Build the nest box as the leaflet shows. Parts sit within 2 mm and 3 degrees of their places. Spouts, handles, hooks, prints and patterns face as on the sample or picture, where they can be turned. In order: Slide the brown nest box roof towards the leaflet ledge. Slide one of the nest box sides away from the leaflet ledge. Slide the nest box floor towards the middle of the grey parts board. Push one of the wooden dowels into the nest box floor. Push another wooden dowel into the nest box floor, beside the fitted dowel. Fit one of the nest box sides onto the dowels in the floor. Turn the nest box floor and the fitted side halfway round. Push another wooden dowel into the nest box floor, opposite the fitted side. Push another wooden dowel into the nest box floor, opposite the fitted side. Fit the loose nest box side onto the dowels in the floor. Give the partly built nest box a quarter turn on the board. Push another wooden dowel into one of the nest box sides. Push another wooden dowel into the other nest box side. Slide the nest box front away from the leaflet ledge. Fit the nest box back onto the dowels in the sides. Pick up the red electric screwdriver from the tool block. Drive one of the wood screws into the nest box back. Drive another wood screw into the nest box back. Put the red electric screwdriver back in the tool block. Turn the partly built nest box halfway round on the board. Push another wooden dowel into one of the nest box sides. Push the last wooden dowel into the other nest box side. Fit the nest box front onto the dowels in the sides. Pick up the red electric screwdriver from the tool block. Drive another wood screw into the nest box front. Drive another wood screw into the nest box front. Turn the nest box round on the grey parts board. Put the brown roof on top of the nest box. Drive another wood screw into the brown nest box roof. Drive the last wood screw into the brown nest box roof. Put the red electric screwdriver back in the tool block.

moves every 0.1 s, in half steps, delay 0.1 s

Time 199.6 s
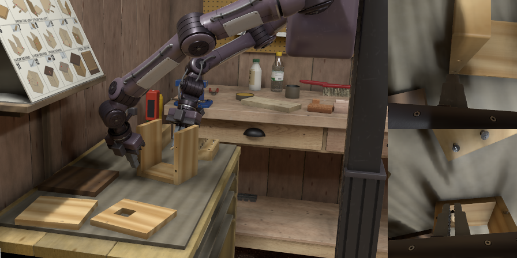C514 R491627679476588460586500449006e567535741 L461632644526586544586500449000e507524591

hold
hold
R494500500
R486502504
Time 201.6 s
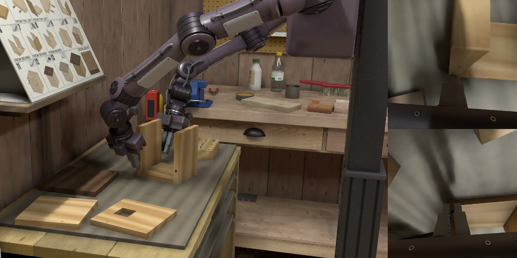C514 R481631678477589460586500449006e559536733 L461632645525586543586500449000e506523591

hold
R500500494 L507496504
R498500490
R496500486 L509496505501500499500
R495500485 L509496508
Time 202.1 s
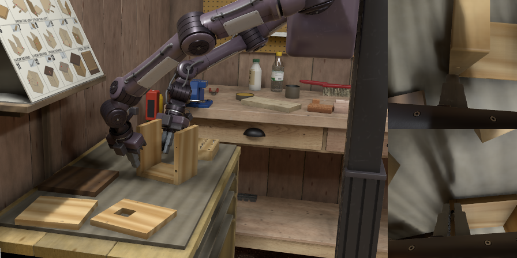C514 R480631678477589460586500449006e559536732 L461632645525587543586500449000e506523591

R492500482 L512496511
R492500479 L512496514
R490500478 L514496515
R490500475 L517496518
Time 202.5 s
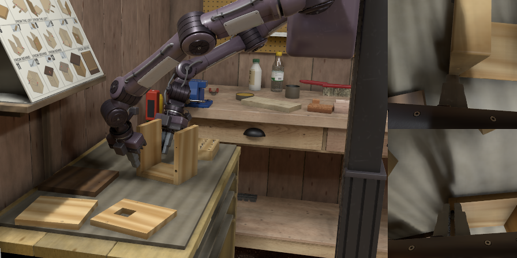C514 R480631676477589461586500449006e557536731 L461632645525587542586500450000e506523592

R489500477
R490500478 L517496520
hold
hold
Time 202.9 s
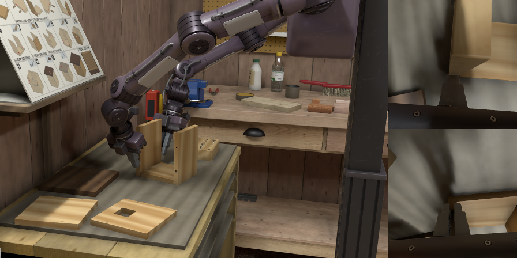C514 R479631675478589461586499449006e556536730 L461632645524588542587500450000e506523592

hold
R492500479
L518496522
R492500476 L520496523
hold
R492500476 L521496524
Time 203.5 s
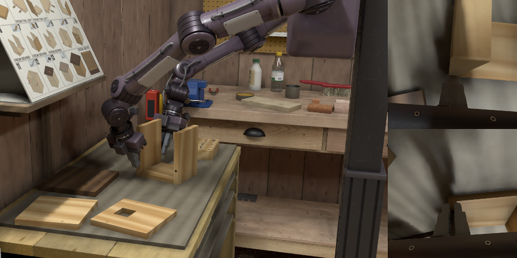C514 R479631675478589461586500449006e556536730 L461632645524588542587500450000e506523592

R492500476
hold
R492500476
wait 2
R492500479 L518496522
R495500482 L517496518
R498500487 L512496508
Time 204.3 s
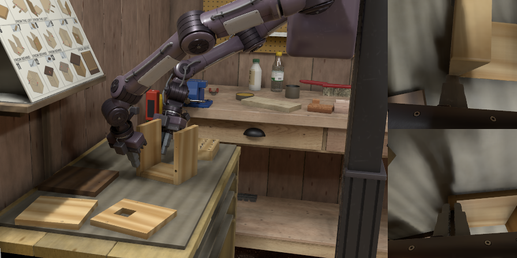C514 R479631675478590461586500449006e556536729 L461632645524588541587500450000e506523592

R500500492 L507496501
R501500496 L504496496
R504500498499500501516 L503496494
hold
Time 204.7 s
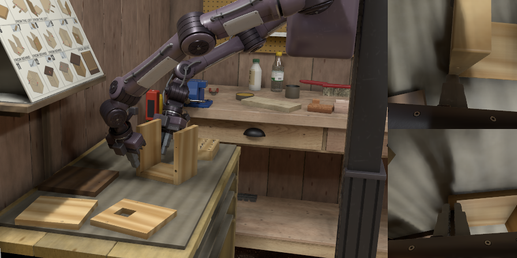C514 R478631675477589460586500449006e557537730 L461632645526586543586500449000e507524592

L504496496
hold
R503498500
hold
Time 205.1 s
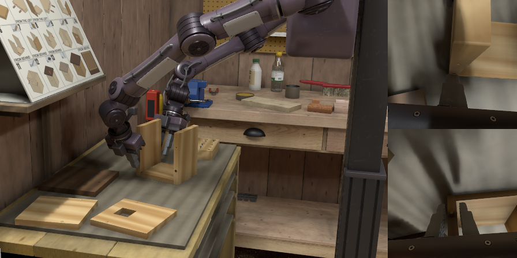C514 R479632675477589460586500449022e557537730 L461632645526586544586500449000e507524591

L505496494499500501540
R504494504e493492502 L506496478496498502540
R507490507 L505494456493498502540
R508484510 L506490425488496505540
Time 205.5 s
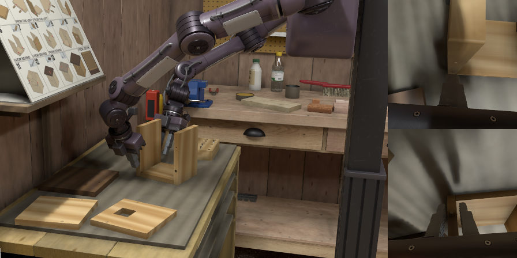C514 R479631675477589460586500449022e557536731 L461631643525587542586500450000e506522589

R511482512 L507486399482494508540e487468424
R509484511 L508484381481494510540
R507488507 L510484375479494508540
L508484375479494508537e509472424
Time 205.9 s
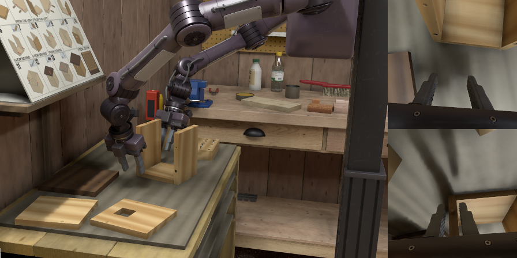C514 R480628678476589460586500449022e559535734 L462629623519593533588499453055e503514572

L506484376478494510500
L506484376478494510500e519480431
L506482376479494511500e520484432
L508484378479494511500
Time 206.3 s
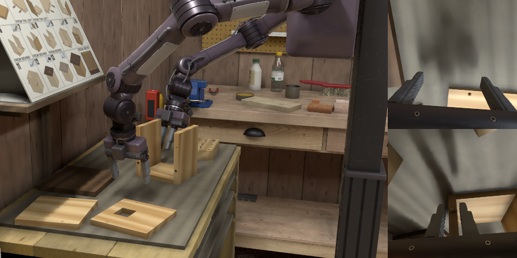C514 R481628678476589460586500449022e559534735 L462626595510598518591498458092e506508553

L506484382479494511500
L507496396482494508500
R503498503 L506506422486494506500e517508475
L503514455
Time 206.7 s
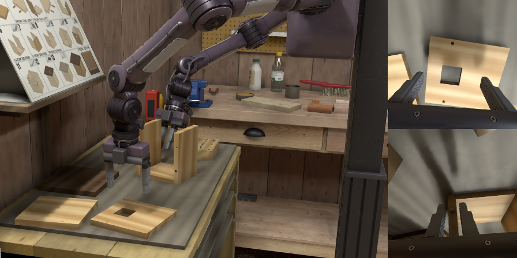C514 R481627678476589460586500449022e559534735 L464624567501600503593500463092e513504538

L502516480496500502500
hold
L501500501
hold
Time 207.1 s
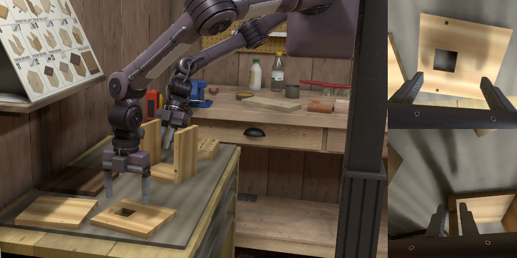C514 R481628678477589460586500449022e559534735 L463627563500600500593500463092e513506538

L504498501
hold
hold
L502498504
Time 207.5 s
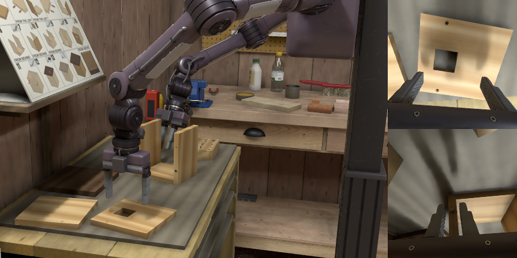C514 R481627678476589460586500449022e559534735 L464627563500600500593500463092e513506538

R503498503
L502498504
L503498503
hold
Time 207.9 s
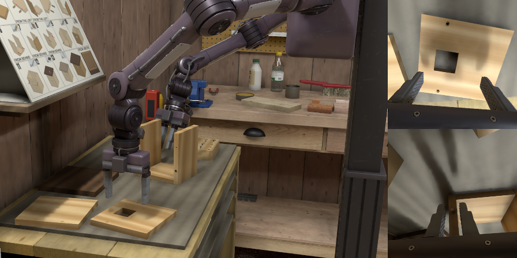C514 R481627678477589460586500449022e559534735 L463627563500600500593500463092e513506539

hold
L504508504
L503518508
L505532512
L504540514
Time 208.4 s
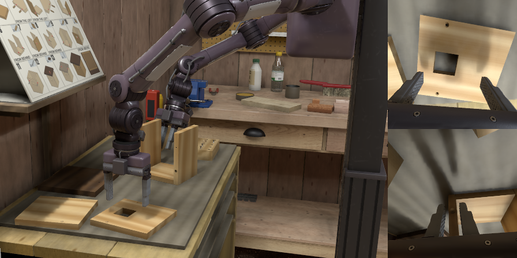C514 R481627678476589460586500449022e559534735 L464629564500600500593500463092e513507540

L503540511
L505532507500498503500
L510520501
L519516493500496500500
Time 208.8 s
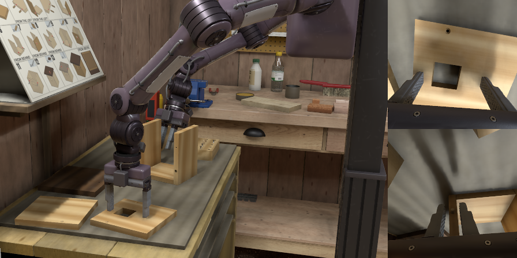C514 R481627678476589460586500449022e559534735 L464637566499600500593501464092e512513544

L539518484499492499500
L552516472500488500500
L562516461500486500500
L564518458500484500500
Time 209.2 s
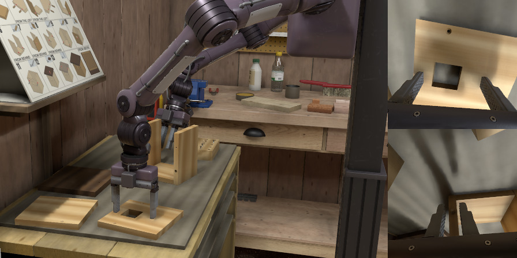C514 R481627679476588460586500449022e559534735 L470637564500600500595500469092e514512539

L570518458500482500500
L574518456500482500500e533494460
L570518455500484500500
L560518454500488500500
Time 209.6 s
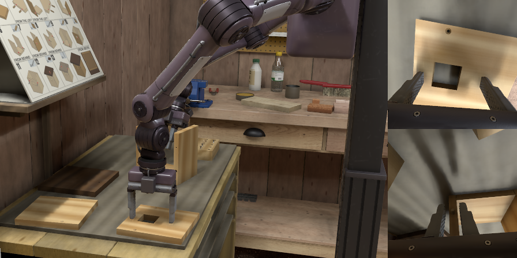C514 R481628679476588460586500449022e559534735 L483637556500600500598500483091e523509527

L543518461500492500500
L530518470
L516518482
hold
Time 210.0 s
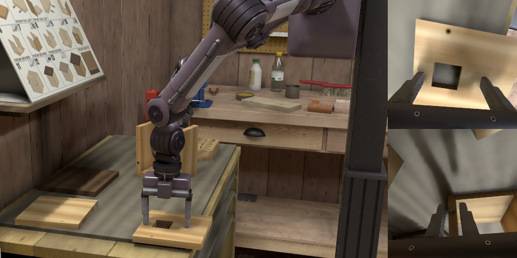C514 R481627678476588460586500449022e559534735 L490637550500600500599500488092e527508524

L510518492500500500500
hold
L510516492
L510506492
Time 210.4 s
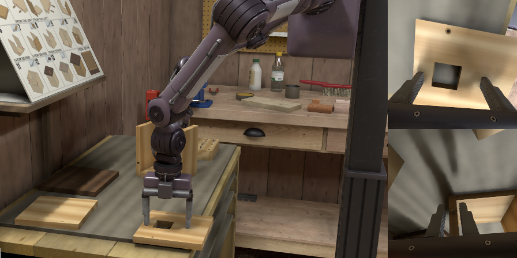C514 R481627679476588460586500449022e559534735 L490637550500600500599500488092e528508523

L508494491
L505472494501498501500
L496450502502494504512
R506498503 L485446505502482507500
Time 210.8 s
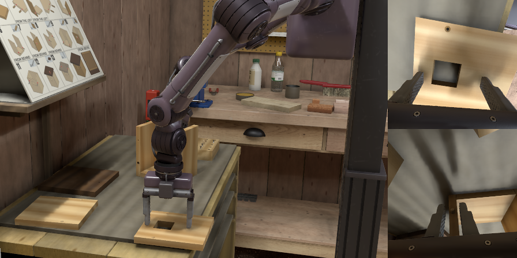C514 R480628678477589460586500449022e559534735 L490635548500600501599500488092e530507521

L474454508506472511500
L461464511509462514500
L451470513511456515500
L448474513511454515500
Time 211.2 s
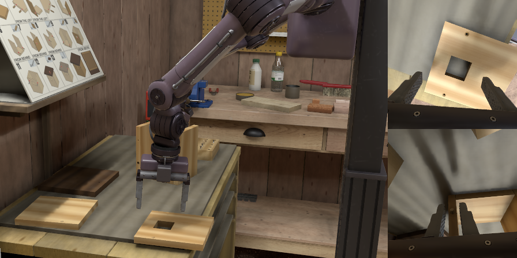C514 R481627678476589460586500449022e559534735 L483624550490599505599509513104e535503517

L447474514512454516500
L446472518512454516500
L444474520514454515500e488500508
L439476523514456515500e481500512
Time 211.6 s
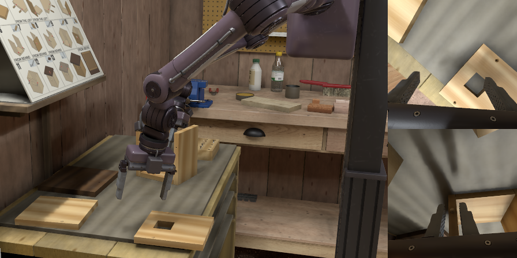C514 R481627678476589460586500449022e559534735 L470619553476597508586517548104e535503517

L430480524515456516500e473504518
L425484527516454515500e467512524
L419488527516454515500
L416496527515456516500
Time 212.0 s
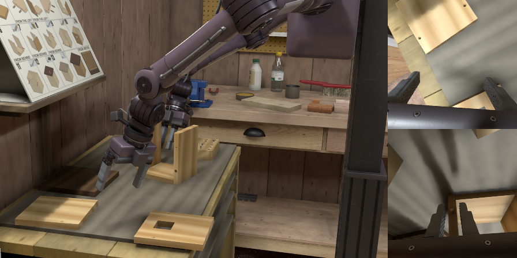C514 R481627678477589460586500449022e559534735 L454615558463592508562518576104e529505521

L413502524517456518500
L409504523518458519500
L408508519518458519500
L409512518519458520500e458540562
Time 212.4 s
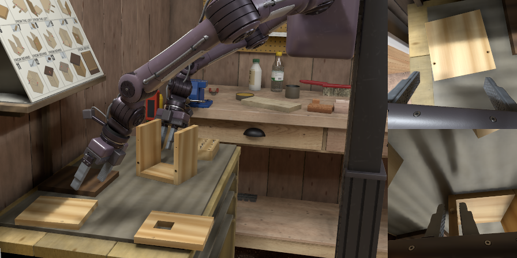C514 R481627678476589460586500449022e559534735 L436616563450587506536514592104e523510527

L414516514518460522500
L428522511515466519500
L447528508512474514500
L469526504508486510500
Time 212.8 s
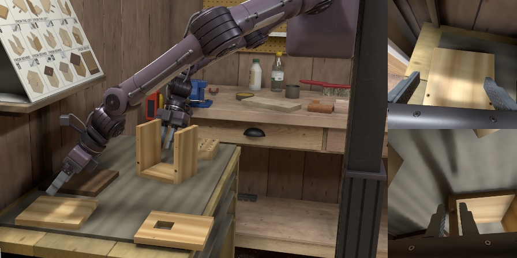C514 R481628678476589460586500449022e559534735 L417620566438578501505503600104e516519540

L490520502503494505500
L500510500
hold
hold
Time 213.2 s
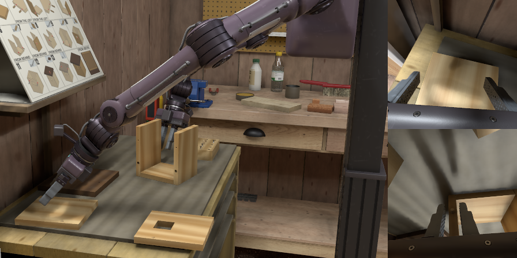C514 R481627678476589460586500449022e559534735 L412625567434576499498499600104e515525547

hold
L504506504
L503518508
L505532512
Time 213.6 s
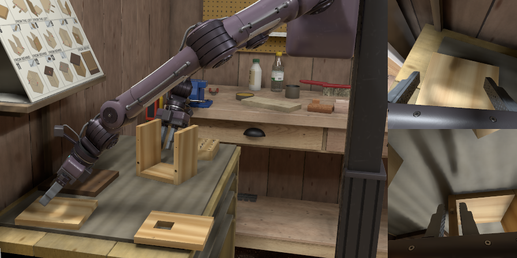C514 R481627678477589460586500449022e559534735 L412626567434575499498500600104e515525547

L505542515500502500500
L505540512
L509530508
L518518500500502497500
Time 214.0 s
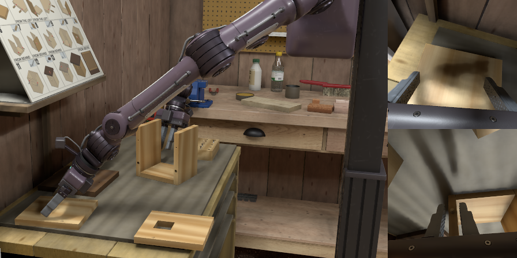C514 R481628678477589460586500449022e559534735 L412635569435576500499500600104e515532556

L535516497500502492500
L558518493499504483500e501484469
L577518489500506476500e503474455
L590518484498506472500e512474451
